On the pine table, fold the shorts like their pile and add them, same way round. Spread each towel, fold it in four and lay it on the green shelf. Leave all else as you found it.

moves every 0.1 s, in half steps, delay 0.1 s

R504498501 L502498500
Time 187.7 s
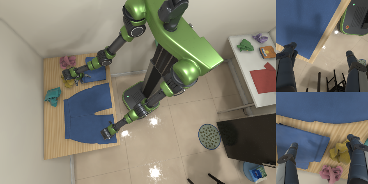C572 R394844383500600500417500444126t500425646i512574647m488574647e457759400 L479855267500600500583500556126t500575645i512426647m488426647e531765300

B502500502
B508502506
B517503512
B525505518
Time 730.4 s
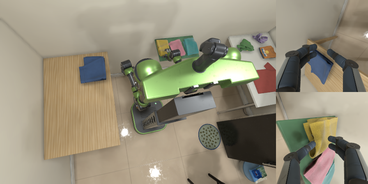C572 R605835466486562577489421561033t500475645i512524647m488525647e636785351 L493828412479579558527561426026t500522646i512479646m488479646e535783314

R509484448
R509478446
R509468446
R509460448
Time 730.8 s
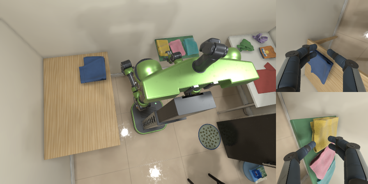C572 R607833457486562577489422561033t500475645i512524647m488525647e639784344 L493828411479579558527561426026t500522646i512479646m488479646e535783314

R508454454
R508452462
R506464475
R504478485
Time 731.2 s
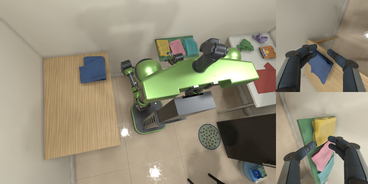C572 R608825451486562577489421561033t500475645i512524647m488525647e641783337 L493828411479579558527561426026t500522646i512479646m488479646e535783315

hold
hold
hold
R494504503t500496500i500504500m500504500
R489510508t500491500i500509500m500508500
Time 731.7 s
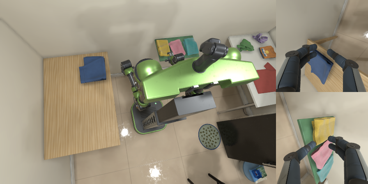C572 R608824449486562577489421561033t500475645i512524647m488525647e641783336 L493828412479579558527561426026t500522646i512479646m488479646e535783315

R484516513
R482520515498500500500
R483520517
R483522517
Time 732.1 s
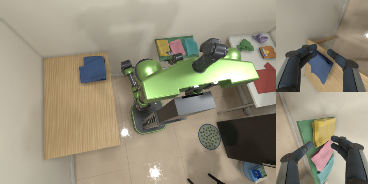C572 R606826451486562577489422561049t500466645i512532647m488532647e641783338 L493827411479579558527561426026t500522646i512479646m488479646e535783315

R483522519498500500500
R485526519
R485526519498500498500
R485526519498500498500
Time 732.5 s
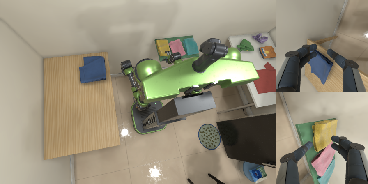C572 R603830455486563576489422562050t500466645i512533647m488532647e640784342 L492828412479579558527561426026t500522646i512479646m488479646e535783315

R487528518
R487528520498500500500
R489530520
R491530520
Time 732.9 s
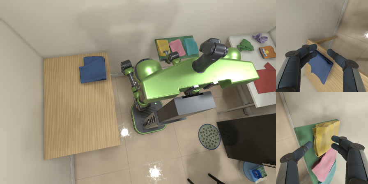C572 R601835458487564576488423563050t500466645i512533647m488532647e638784347 L492828412479579558527561426026t500522646i512479646m488479646e535783315

R493528521
R493522521
R494514525
R495508527
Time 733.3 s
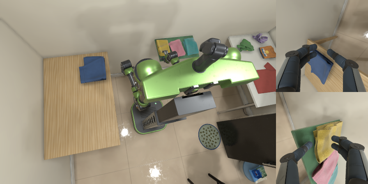C572 R599839462487564575489423563050t500466645i512533647m488532647e637785350 L492828412479579558527561426026t500522646i512479646m488479646e535783315

R495504527
R496500525
R497498517
hold
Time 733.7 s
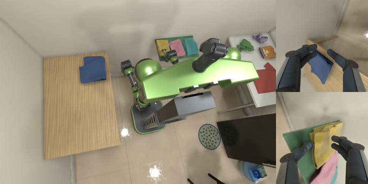C572 R598841466487564575489423563050t500466645i512533647m488532647e635785355 L492828412479579558527561426026t500522646i512479646m488479646e535783314

hold
hold
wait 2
R500494502
R501488504
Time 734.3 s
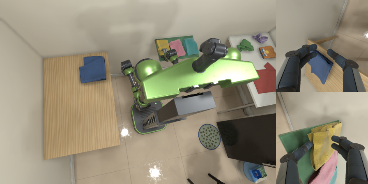C572 R598840467486564575489423563050t500466645i512533647m488532647e634785356 L493828411479579558527561426026t500522646i512479646m488479646e535783314

R499482506
R499480504
R499478506
R499476506
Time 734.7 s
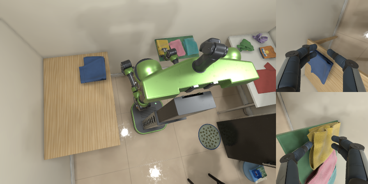C572 R598838469486564575489423563050t500466645i512533647m488532647e634785357 L492828412479579558527561426026t500522646i512479646m488479646e535783314

R497476507
R497476509
R497476509
R497476509
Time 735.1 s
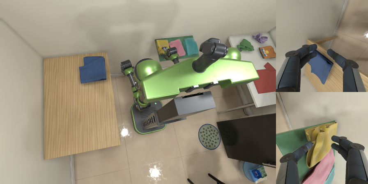C572 R598835470486564575489423563050t500466645i512533647m488532647e634785358 L492828412479579558527561426026t500522646i512479646m488479646e535783314

R497476509
R497478509
R497480509
R499482506
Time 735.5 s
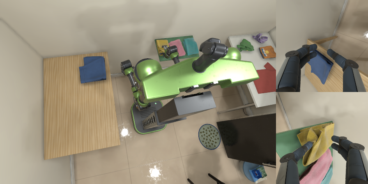C572 R597831471486564575489423563050t500466645i512533647m488532647e633784360 L492828412479579558527561426026t500522646i512479646m488479646e535783314

R499486504
hold
R500496500
hold
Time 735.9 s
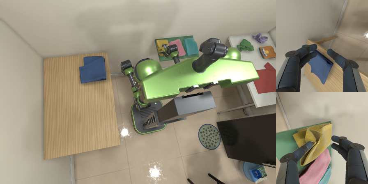C572 R597829473486564575489423563050t500466645i512533647m488532647e633784361 L492828412479579558527561426026t500522646i512479646m488479646e535783314

hold
R501494492
R502490487
R501488482
R501488480
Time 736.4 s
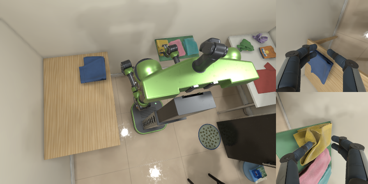C572 R597828472487564575489423563050t500466645i512533647m488532647e633784360 L492828412479579558527561426026t500522646i512479646m488479646e535783314

R500490478
R502490477
R501492484
hold
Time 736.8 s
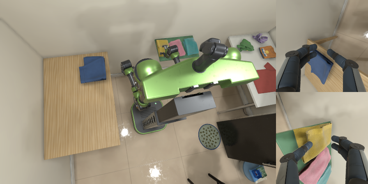C572 R597827469487564575489423563050t500466645i512533647m488532647e634785358 L492828411479579558527561426026t500522646i512479646m488479646e535783314

hold
hold
R505486481502500500500t500496500i500504500m500505500
R510470462504500501500t500488500i500512500m500513500
R517456442506500501500t500486500i500514500m500515500
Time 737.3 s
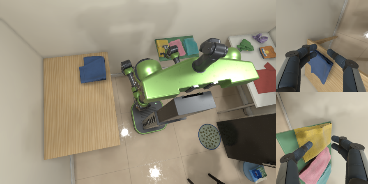C572 R597826468487564576489423563051t500465645i512534647m488533647e634785357 L492828412479579557527561426026t500522646i512479646m488479646e535783314

R519448434509500503500i500511500
R522446427509500503500
R524444425511500502500
R523444423513500502500
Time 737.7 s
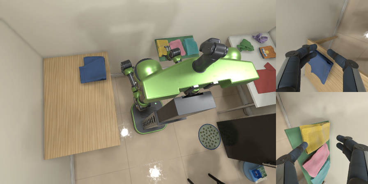C572 R599820460486562577489421561077t500452645i512546647m488547647e638784347 L492828411479579558527561426026t500522646i512479646m488479646e535783314

R523446423513500502500
R525448423513500502500
R526450425513500502500
R524454427513500502500
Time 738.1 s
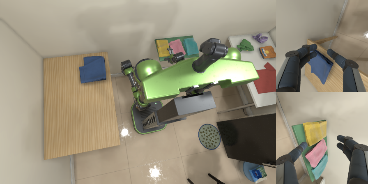C572 R603810446485556582490417555079t500451645i512547647m488548647e644782333 L492828412479579558527561426026t500522646i512479646m488479646e535783315

R521460435511500502500
R517472455508500501500
hold
hold
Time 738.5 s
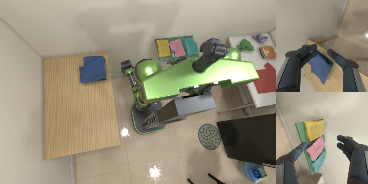C572 R607803436485551585491414550079t500451645i512547647m488548647e651778322 L493827411479579558527561426026t500522646i512479646m488479646e535783315

hold
hold
hold
hold
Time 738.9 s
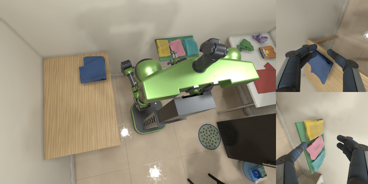C572 R607803435485550585491413549079t500451645i512547647m488548647e652777321 L493827411479579558527561426026t500522646i512479646m488479646e535783315

hold
hold
hold
hold
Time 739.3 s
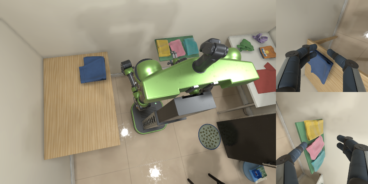C572 R607803435485550585491413549079t500451645i512547647m488548647e652777321 L493827411479579558527561426026t500522646i512479646m488479646e535783315

hold
hold
hold
hold
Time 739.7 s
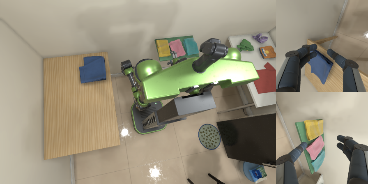C572 R607803435485550585491413549079t500451645i512547647m488548647e652777321 L493827411479579558527561426026t500522646i512479646m488479646e535783315

done
